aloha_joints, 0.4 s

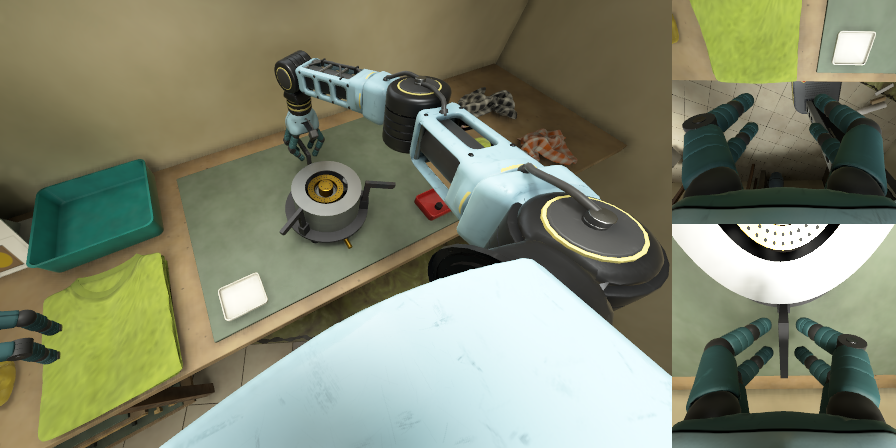R joints 80 26 -88 42 86 -82 -67, 623 -274 155, 0 0 -100, 12 99 0, 24, tips 18 -20 131, 19 20 131, -19 20 131, -19 -21 131. L joints 106 84 -92 132 -79 98 -47, 347 294 314, 0 -2 -100, -11 -99 2, 62, tips 19 39 131, 19 -39 131, -19 -39 131, -19 39 131. Torso joints 779. Base. Head -34 59. Camera 111 -37 664, 43 -29 -86, -56 -83 0
[1.853, 1.464, -1.611, 2.304, -1.372, 1.709, -0.825, 0.55, 0.019, 0.039, 0.131, 0.019, -0.039, 0.131, -0.019, -0.039, 0.131, -0.019, 0.039, 0.131, 1.392, 0.457, -1.529, 0.736, 1.493, -1.426, -1.171, 0.22, 0.018, -0.020, 0.131, 0.019, 0.020, 0.131, -0.019, 0.020, 0.131, -0.019, -0.021, 0.131, 0.779, 0.000, 0.000, 0.000, -0.591, 1.030]

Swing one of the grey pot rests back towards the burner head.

[1.853, 1.465, -1.611, 2.304, -1.372, 1.709, -0.825, 0.55, 0.019, 0.039, 0.131, 0.019, -0.038, 0.131, -0.019, -0.039, 0.131, -0.019, 0.039, 0.131, 1.390, 0.458, -1.529, 0.736, 1.492, -1.424, -1.170, 0.13, 0.018, -0.015, 0.131, 0.019, 0.016, 0.132, -0.019, 0.016, 0.132, -0.019, -0.016, 0.131, 0.779, 0.000, 0.000, 0.000, -0.591, 1.029]
